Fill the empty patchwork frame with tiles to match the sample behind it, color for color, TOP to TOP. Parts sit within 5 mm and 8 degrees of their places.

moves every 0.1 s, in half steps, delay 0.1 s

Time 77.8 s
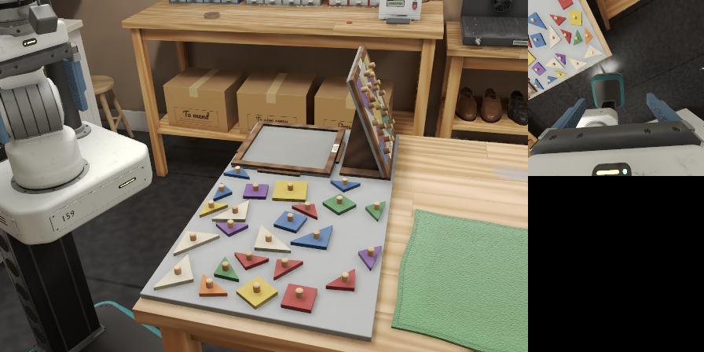C531 R422571409500600500439500421110e376498489

hold
B502500505
B507500518
B514500537
R504502501 B520501557
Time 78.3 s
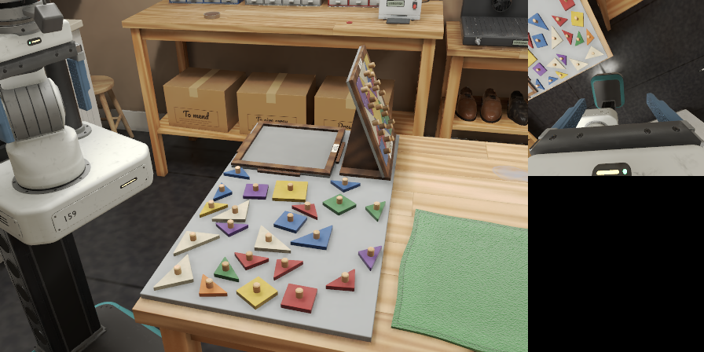C531 R425570409500600500440500420110e377498488

B524501575
B527502586
R503500500 B527502592
B525502590
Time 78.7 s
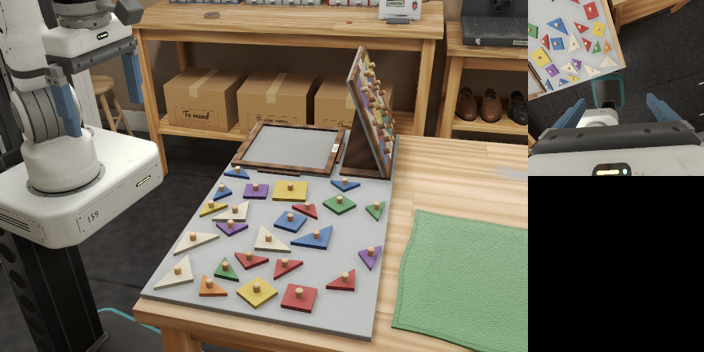C531 R446571413500600500452500412110e387498485

B520503582
B514504564
B507506541
R497500500
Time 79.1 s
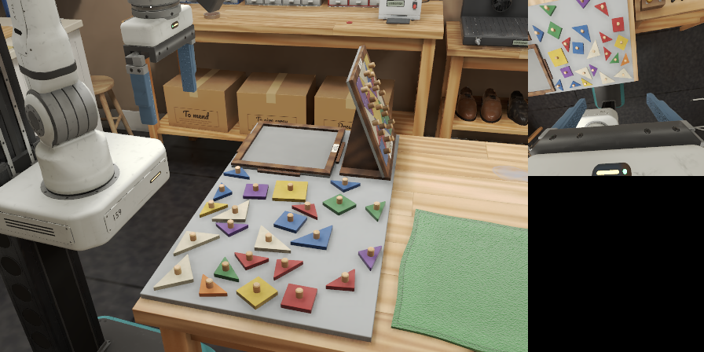C531 R465571422500600500468500405110e396498482

R496498499
R497498498
hold
hold
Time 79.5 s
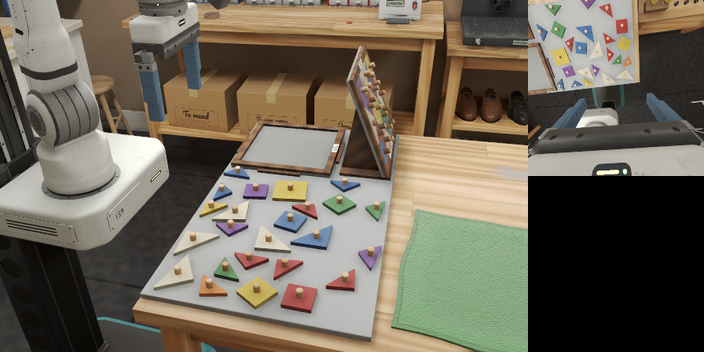C531 R466570423500600500469500405110e396498482

R506500502500504500460 B500500500
R516500509500512500460
R546502522500530500460
R574504539502548501500
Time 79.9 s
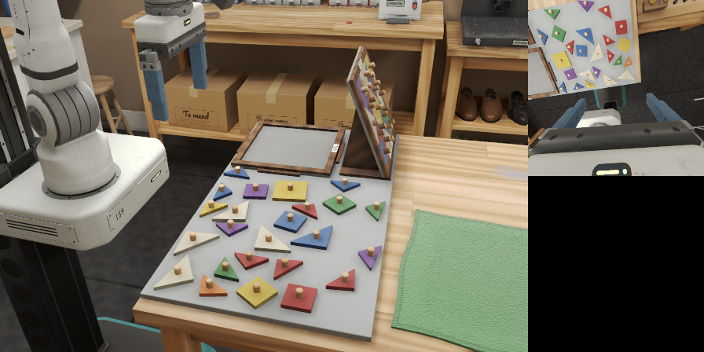C531 R469571424500600500463500407105e397498482

R596506548502560501460
R609508555502570501460
R612506558502574501460
R613506559503574500460
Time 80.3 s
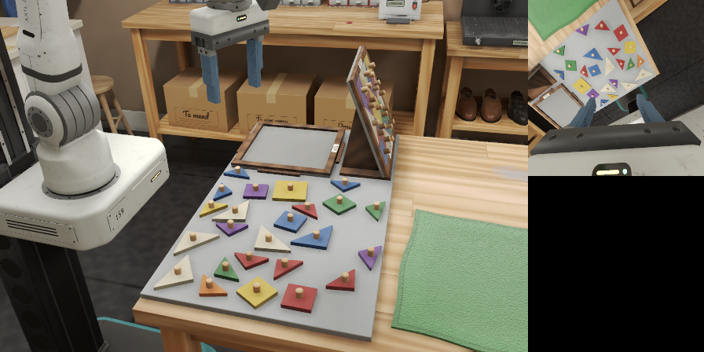C531 R490572435498600501425499434069e407498477

R615508557504574498460
R615508557504574498466
R615506557504574498500
R613506559504574498500
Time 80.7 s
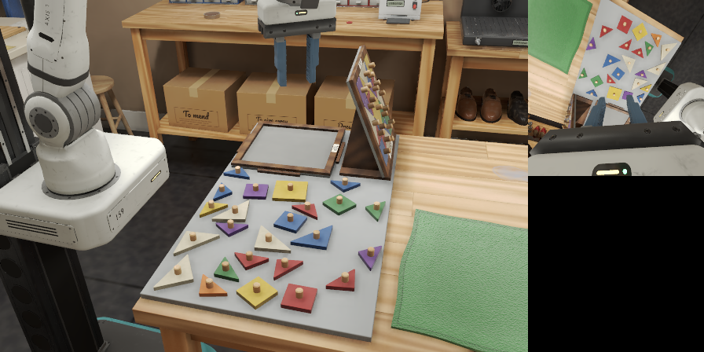C531 R514573448499600504401500483033e424502473

R612506558504574498500
R613506556504574498500
R615508557502576497500
R615508557502576497500
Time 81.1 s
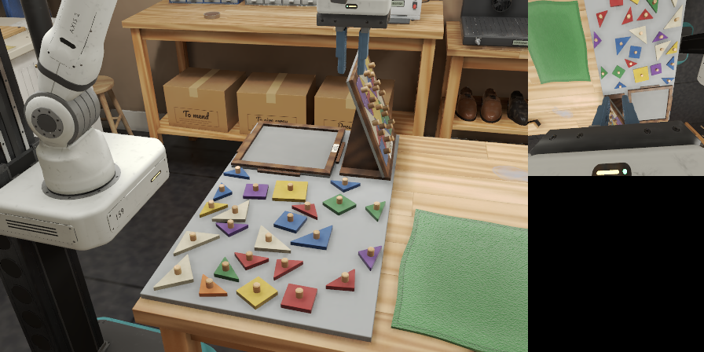C531 R538575461502600505407499537022e443510473

R612506558502574497500
R608506553502570497500
R592506545502558497500
R570504533501546496500
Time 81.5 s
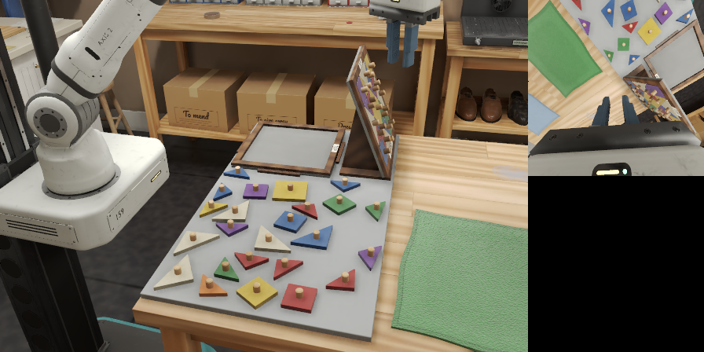C531 R561576473505600505439499579022e463524476

R541500519501528496500
R518500509501512498500
R508500503501504498500
hold
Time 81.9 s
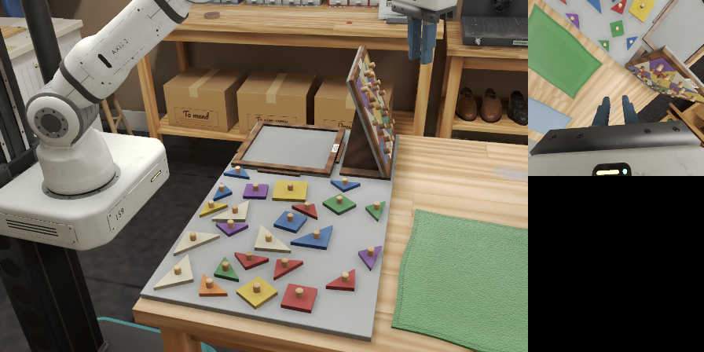C531 R568577477507600504454500589022e472534478

hold
hold
hold
R493504500500498500500
R484510498499494502500
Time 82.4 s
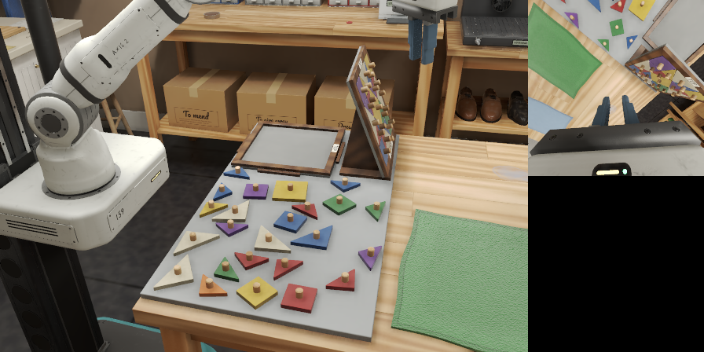C531 R569577477508600504454500589022e472534478

R461528495499486502500
R436548491499478502500
R414560490499472502500
R403568492499470502500
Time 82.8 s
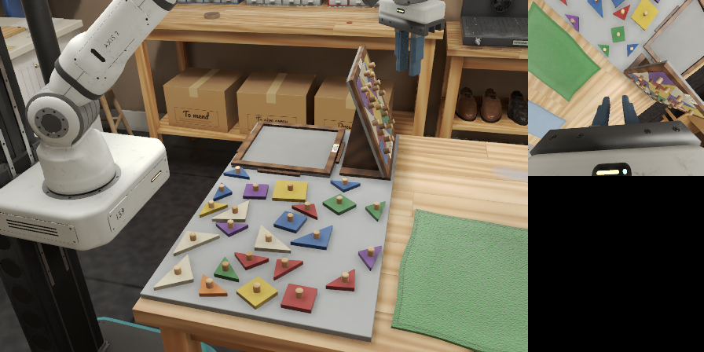C531 R561583476506600504446500584022e464525478

R402574493498468503500
R401574495498466503500
R401574498498466503500
R400574499498466503500
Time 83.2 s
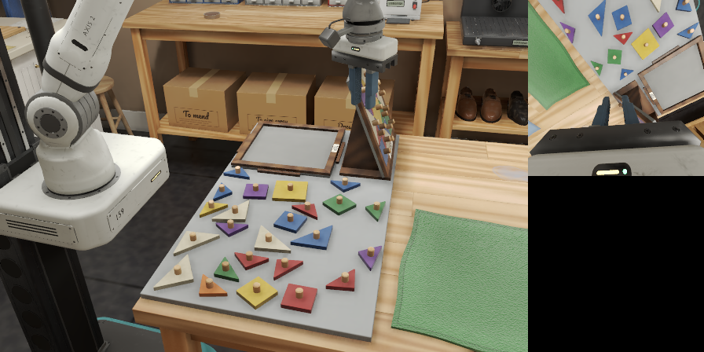C531 R541599474504600504427500569022e449513478

R400574502498466503500
R401574505498468503500
R401574508496468502500
R402574510496466502500
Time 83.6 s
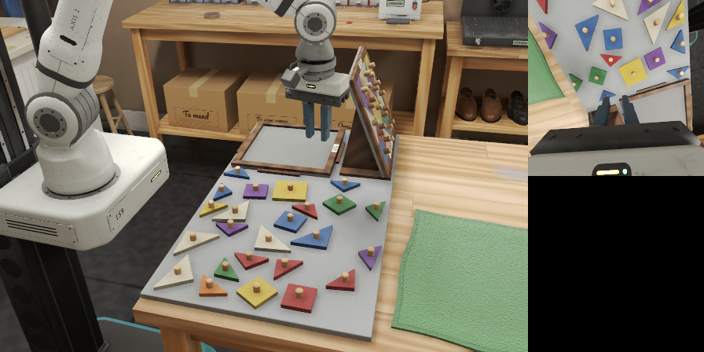C531 R519615474502600503413500549022e439508479

R405572513498468503500
R409570514498470503500
R425558513499474502500
R440544512499480502500
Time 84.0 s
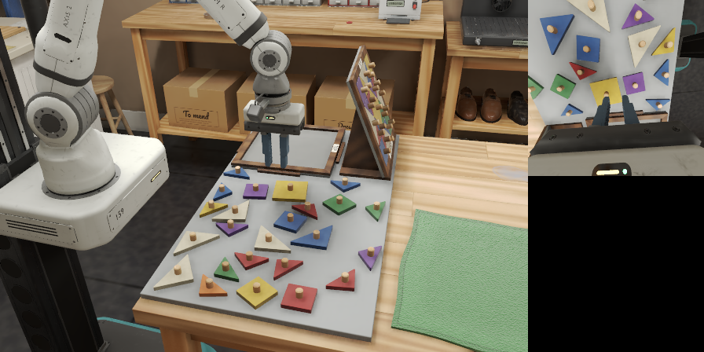C531 R499631476500600501403500526022e434505480

R464526508499488502500
R485512503500494500500
R494508501500498500500
R498508499
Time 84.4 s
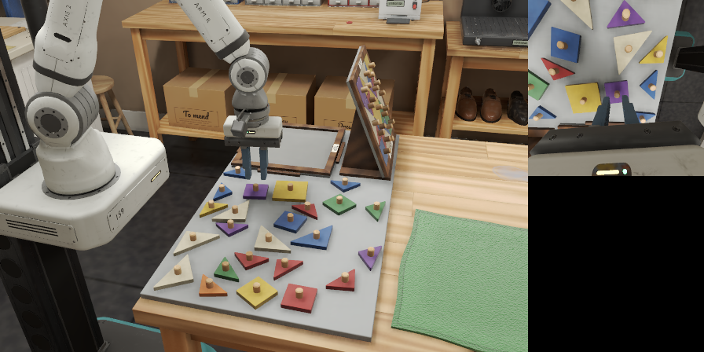C531 R490637478500600500401500516022e433505481

R500506500
hold
hold
hold
R500512500
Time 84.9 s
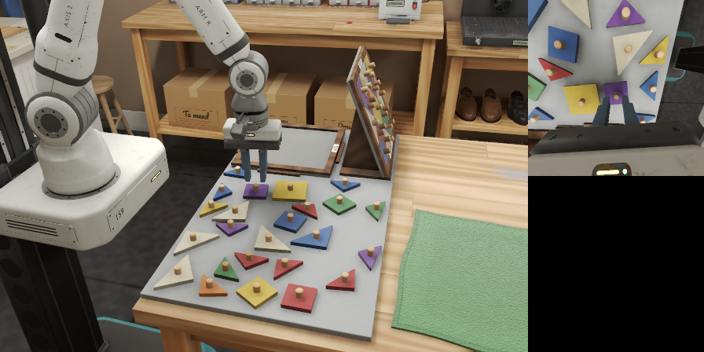C531 R490639478500600500401500516022e434506481

R500522497
R500524497
R498518499
hold
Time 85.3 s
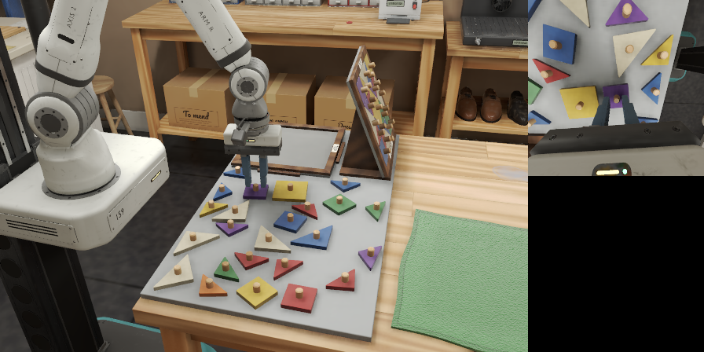C531 R490642477500600500401500516022e437507480

R500502500
hold
R501500498500500500478
hold
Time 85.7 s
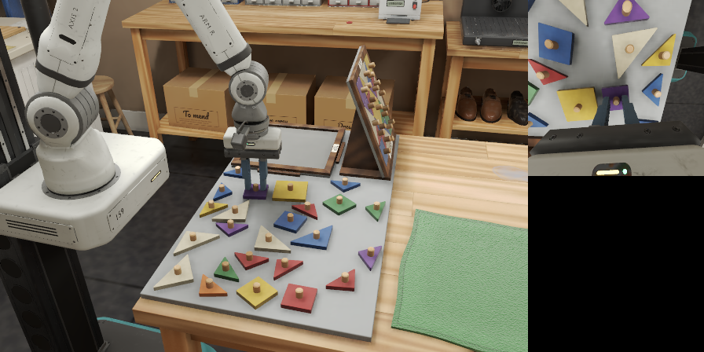C531 R490644477500600500401500516022e438507480

hold
hold
hold
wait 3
R499478502
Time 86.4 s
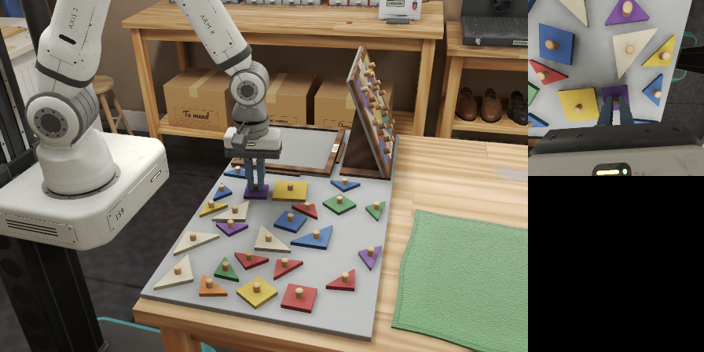C531 R490644477500600500401500516011e438507480

R500458503
R504450505500496500500
R510454513500490500500
R530468540500474500500
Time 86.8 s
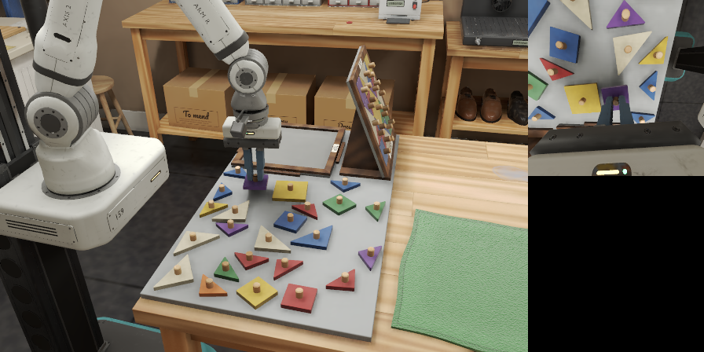C531 R490636478500600500401500515011e433505481

R549480568500456500500
R564492587500442500500
R573498596500434500500
R575500600500432500500
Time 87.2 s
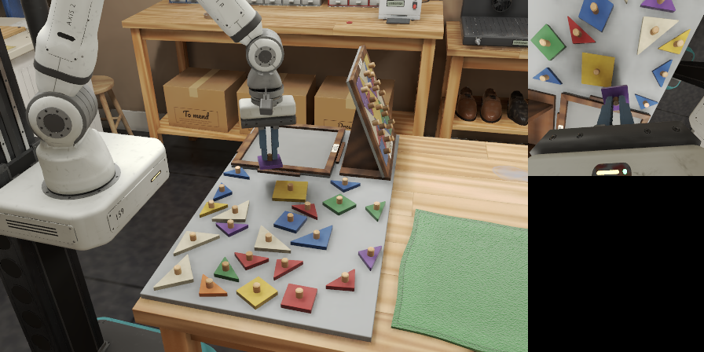C531 R500631491500600500401500485011e435506486

R575500603502432501500
R576500601503432500500
R576502601501432498500
R575506600501434498500
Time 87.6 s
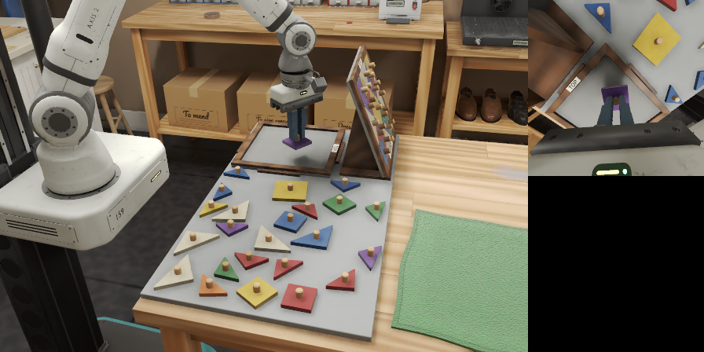C531 R515631512499600500421499439011e446513495

R572510597501436498500
R559514581501446498500
R545514562500458500500
R528510536500474500500
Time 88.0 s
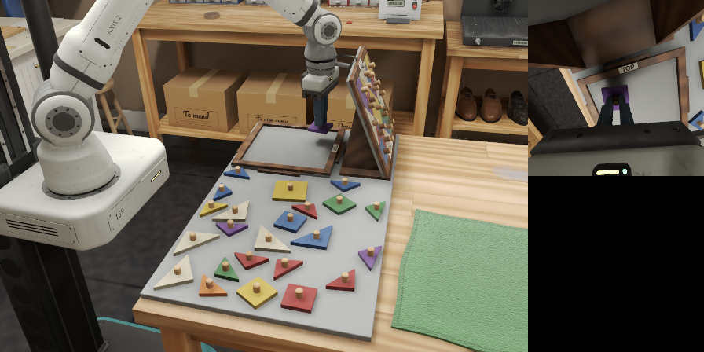C531 R530633533500600500456500410011e457522506

R513508515501488498500
R503510502
R500514500
R500514500
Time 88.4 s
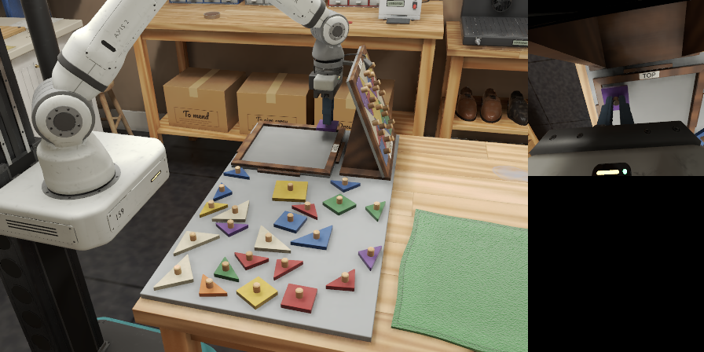C531 R533636538500600500468500405011e461526508

hold
hold
R500500500
hold
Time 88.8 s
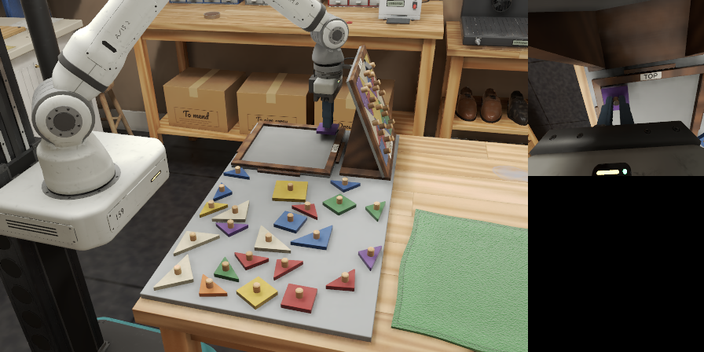C531 R534637538500600500468500405011e461527509

hold
hold
R496500505
R495502506
R495508504
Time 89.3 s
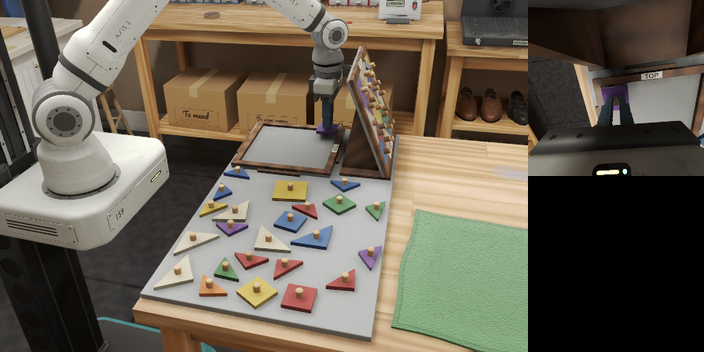C531 R533638538500600500468500405011e461527509

R497512500
R500514500
R502512501
R502510501
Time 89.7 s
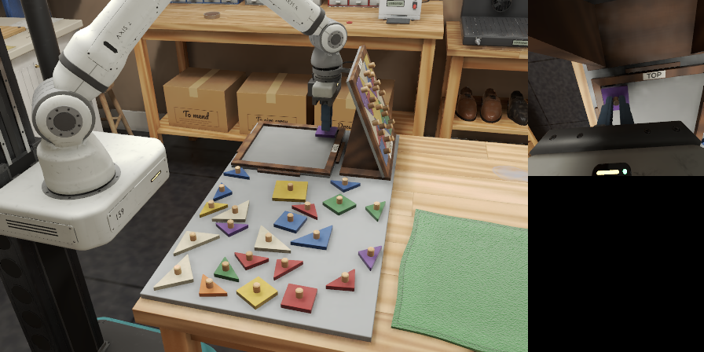C531 R533640539500600500468500405011e462528509

R502508501
R502506501
R500504500
hold
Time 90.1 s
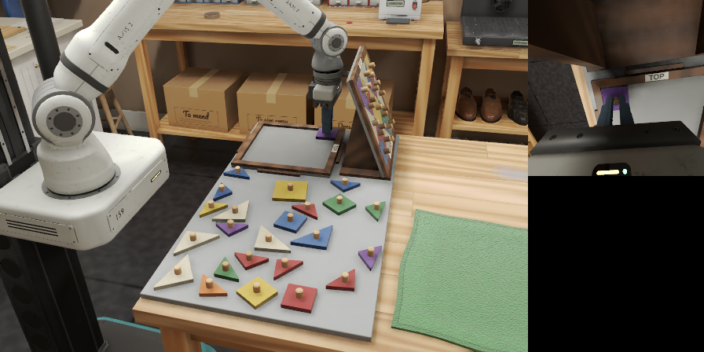C531 R533642539500600500468500405011e463529510

hold
R500502500500500500511
hold
hold
hold
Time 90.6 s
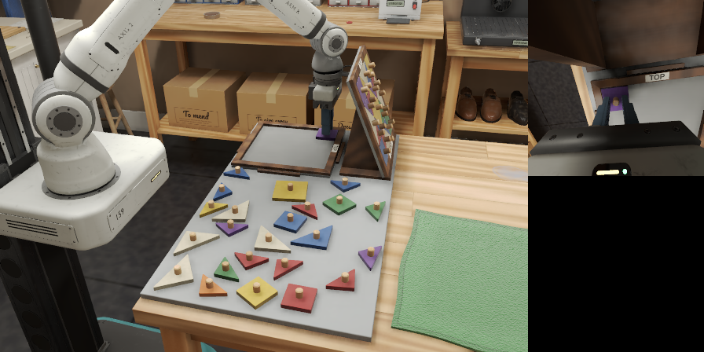C531 R533642539500600500468500405022e463529510

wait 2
R500484500
R498470499
R496470495
R493478482500502500500
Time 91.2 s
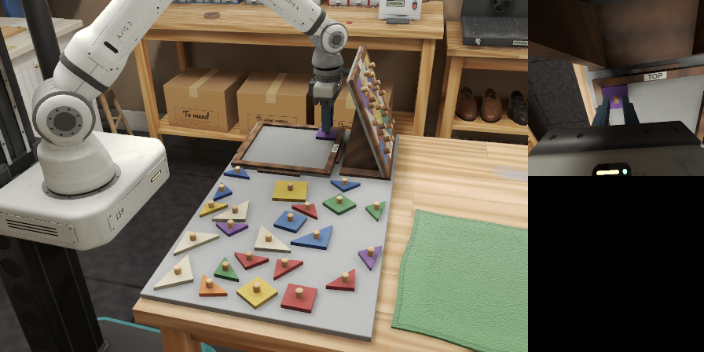C531 R533639539500600500468500405022e462528509

R486484452500506500500
R475488421500510500500
R466494396500512500500
R462498385499512502500
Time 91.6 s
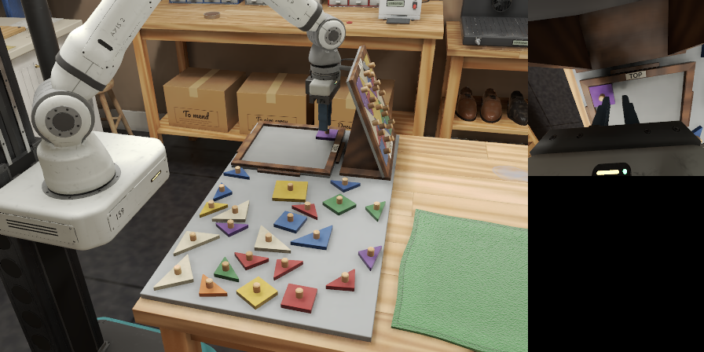C531 R530635529501600500464500407022e458523504

R463500381499514502500
R461500380500514500500
R461500380500514500500
R461498380499514502500
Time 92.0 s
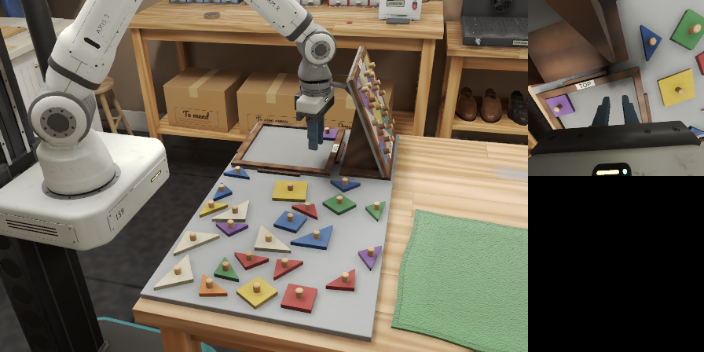C531 R523635504500600500455501411022e453516492

R461500380499514502500
R461500380499514502500
R461500380498514499500
R463500381498514499500
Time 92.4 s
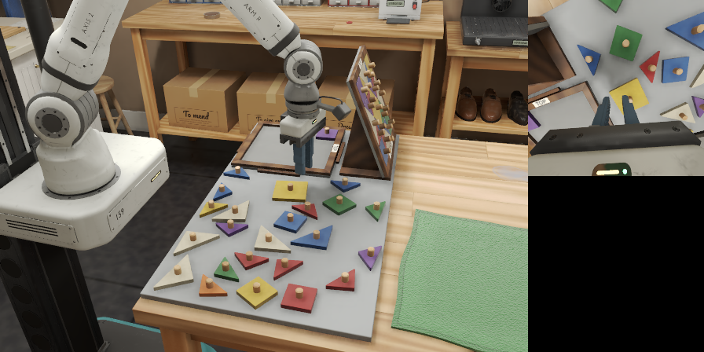C531 R515635478500600501446501416022e447512480

R463498381499514502500
R462498378499514502500
R462500378497514500500
R462500378497514500500
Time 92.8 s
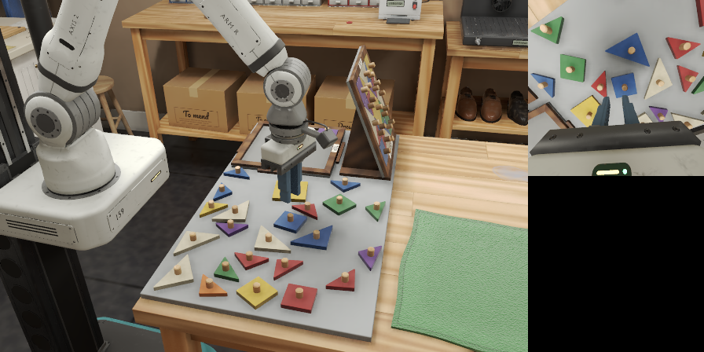C531 R507635452500600501437501422022e443511469

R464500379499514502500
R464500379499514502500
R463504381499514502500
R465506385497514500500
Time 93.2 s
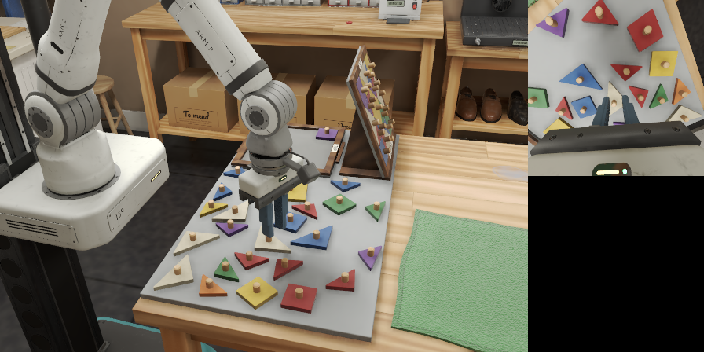C531 R499635426500600501429501429022e440512458

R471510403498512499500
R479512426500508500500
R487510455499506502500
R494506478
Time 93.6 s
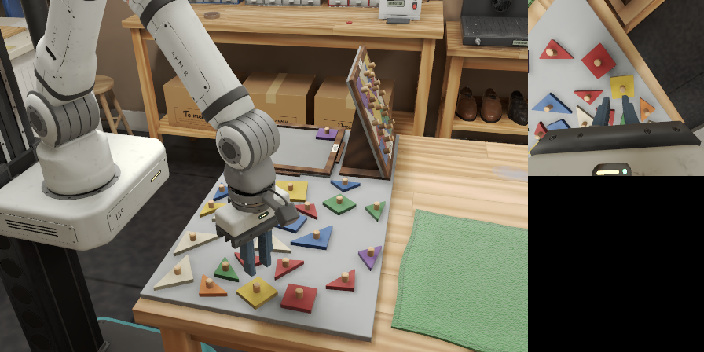C531 R492637405500600501423501436022e439515447

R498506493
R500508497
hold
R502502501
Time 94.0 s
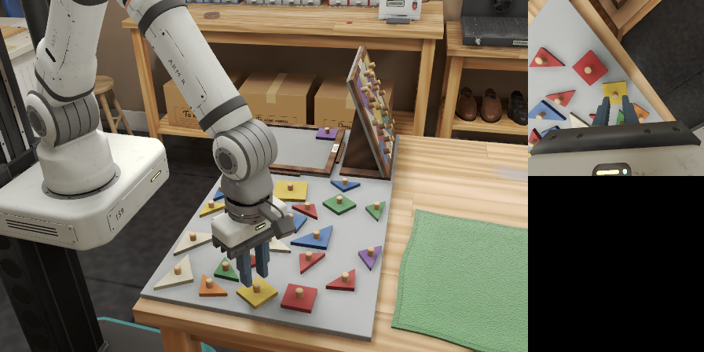C531 R491639402500600500423500437022e439516445

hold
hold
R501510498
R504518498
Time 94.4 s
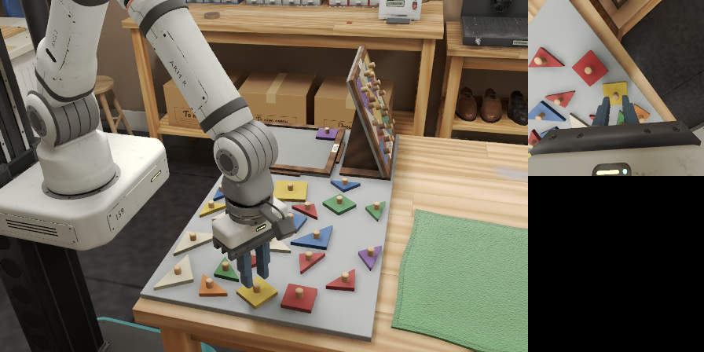C531 R492639402500600500423500437022e440516445

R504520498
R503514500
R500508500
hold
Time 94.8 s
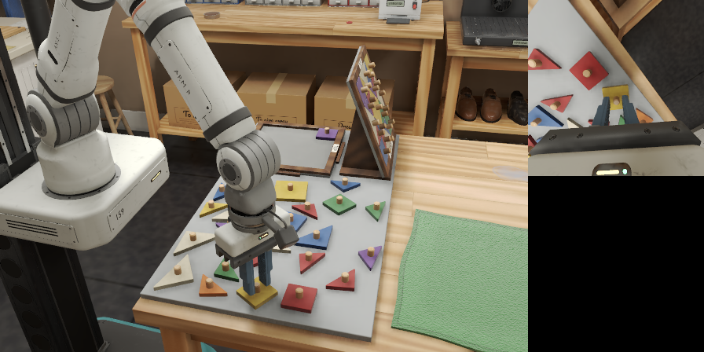C531 R492643402500600500422500437022e442518443

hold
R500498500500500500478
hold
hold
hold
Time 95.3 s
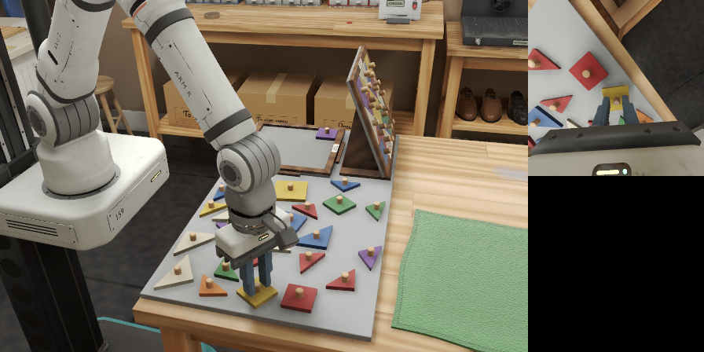C531 R492643402500600500423500437019e442519443

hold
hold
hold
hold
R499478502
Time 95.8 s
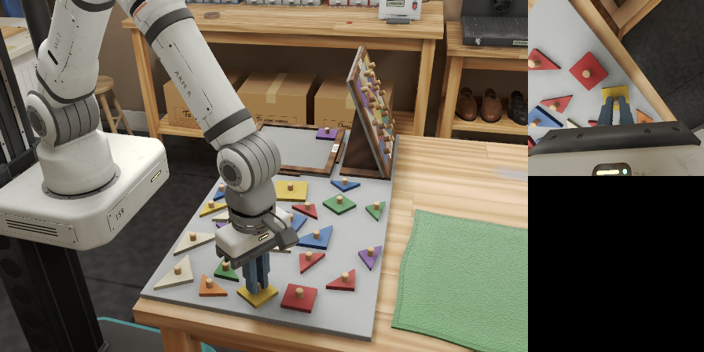C531 R492643402500600500422500437011e442519443

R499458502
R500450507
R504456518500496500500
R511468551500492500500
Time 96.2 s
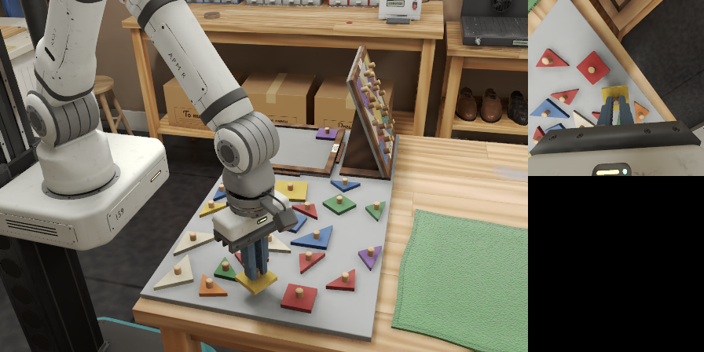C531 R492635403500600500423500437011e439515446

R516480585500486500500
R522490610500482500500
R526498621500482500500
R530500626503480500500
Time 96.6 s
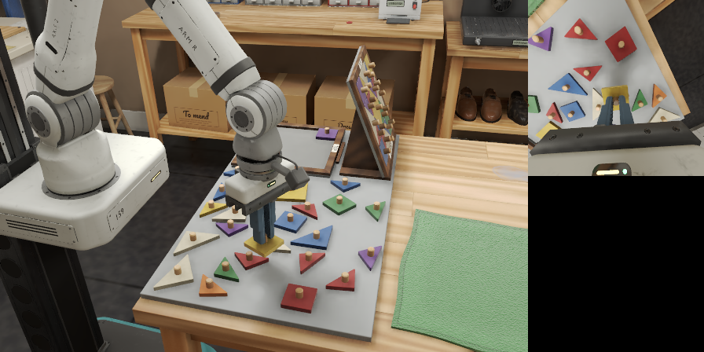C531 R496631422500600499430499429011e437511456

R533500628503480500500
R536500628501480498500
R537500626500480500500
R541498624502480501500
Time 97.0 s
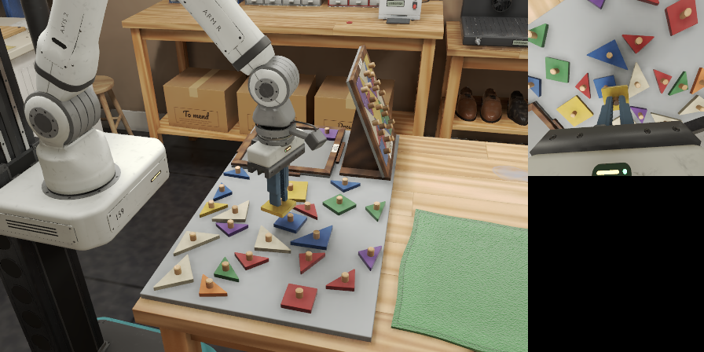C531 R503632449500600499441499419011e438509468

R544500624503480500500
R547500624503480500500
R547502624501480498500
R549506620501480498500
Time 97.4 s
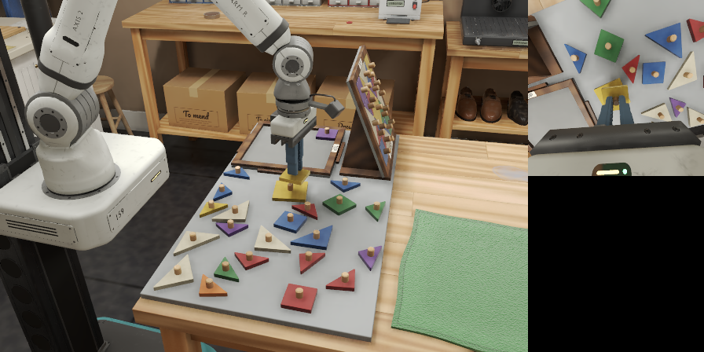C531 R512631476500600500454499411011e442510479

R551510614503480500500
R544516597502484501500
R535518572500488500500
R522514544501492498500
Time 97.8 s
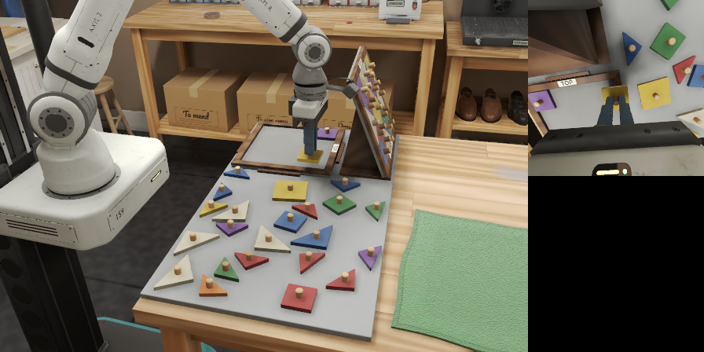C531 R521634499499600499466499406011e450514489

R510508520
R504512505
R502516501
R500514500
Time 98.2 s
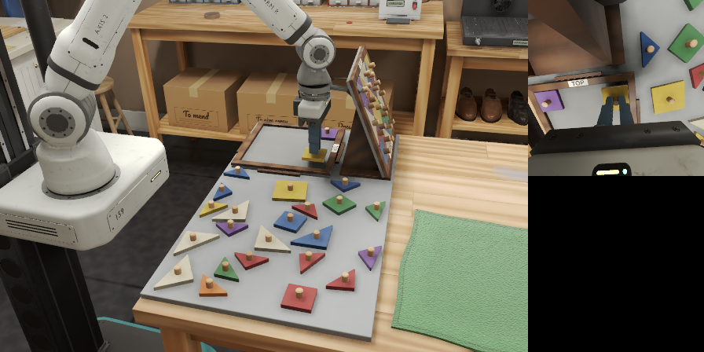C531 R523637503500600500468500405011e453517492

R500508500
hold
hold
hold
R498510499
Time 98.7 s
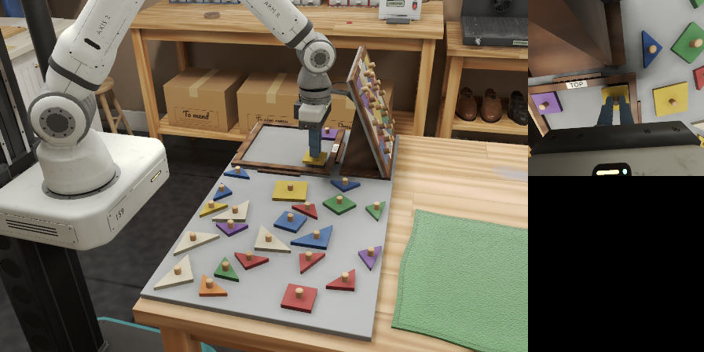C531 R523638503500600500468500405011e455518492

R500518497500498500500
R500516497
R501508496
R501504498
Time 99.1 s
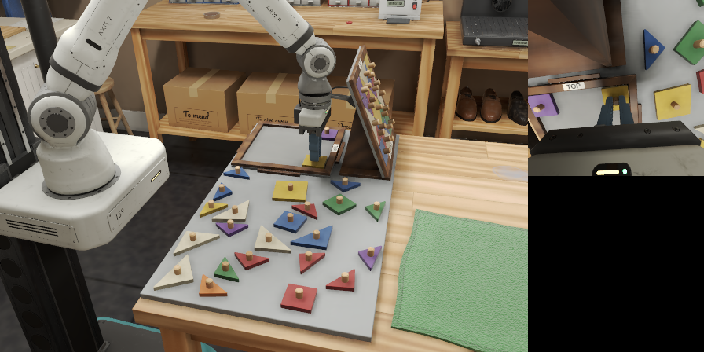C531 R523641503500600500469500405011e456519492

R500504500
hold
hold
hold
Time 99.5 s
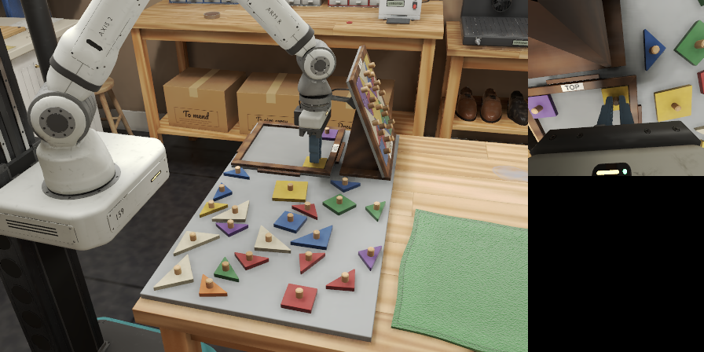C531 R523642502500600500469500405011e456519492

hold
R500502500500500500511
hold
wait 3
R500498500
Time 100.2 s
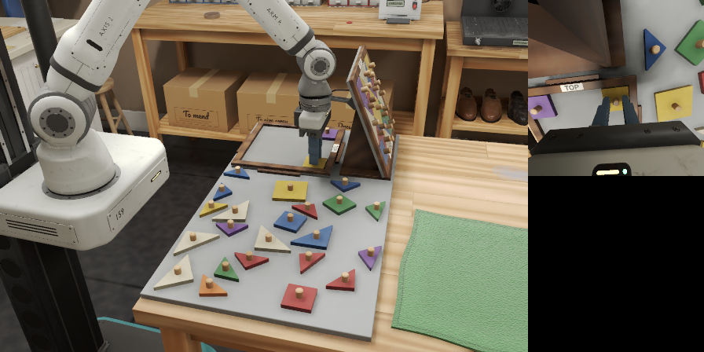C531 R523642502500600500469500405022e457519492

hold
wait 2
R500486500
R498472499
R495470494
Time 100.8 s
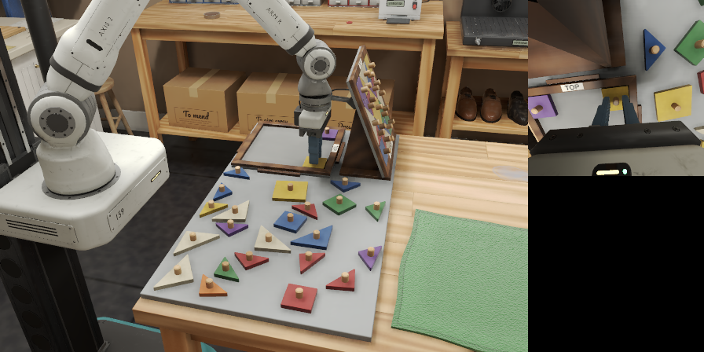C531 R523641502500600500469500405022e456519492

R491476483500502500500
R481484453
R469490421500504500500
R470494394
